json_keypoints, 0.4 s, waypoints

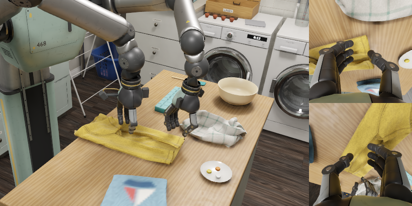R 485 23 96, -4 3 -100, -84 54 5, 34, tips 0 -27 145, 23 25 147, 0 25 147, -23 25 147. L 587 164 62, -10 -9 -99, 99 -4 -9, 34, tips 0 27 145, 23 -25 147, 0 -25 147, -23 -25 147. Base. Camera 1120 -639 708, -55 67 -50, 75 65 6
{"right": {"points": [489.2, 19.5, 215.5, 507.5, 8.2, 94.4, 462.2, 37.5, 96.8], "thumb": [0.0, -26.7, 145.0], "index": [23.0, 25.0, 146.8], "middle": [0.0, 25.0, 146.6], "ring": [-23.0, 24.7, 146.7]}, "left": {"points": [599.2, 175.0, 181.4, 614.2, 162.8, 59.9, 560.6, 164.8, 65.0], "thumb": [0.0, 26.7, 145.3], "index": [23.0, -25.0, 146.6], "middle": [0.0, -24.9, 146.7], "ring": [-23.0, -24.6, 146.9]}, "base": [0.0, 0.0, 0.000]}

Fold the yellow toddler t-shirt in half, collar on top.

{"right": {"points": [558.1, 23.7, 207.5, 574.2, 26.0, 85.5, 521.0, 34.4, 90.7], "thumb": [0.0, -26.2, 145.0], "index": [23.0, 25.1, 146.7], "middle": [0.0, 25.1, 146.5], "ring": [-23.0, 24.2, 146.6]}, "left": {"points": [599.4, 184.4, 180.3, 612.8, 176.1, 58.3, 561.7, 159.4, 65.9], "thumb": [0.0, 26.4, 145.2], "index": [23.0, -25.1, 146.6], "middle": [0.0, -24.5, 146.6], "ring": [-23.0, -24.1, 146.9]}, "base": [0.0, 0.1, 0.000]}
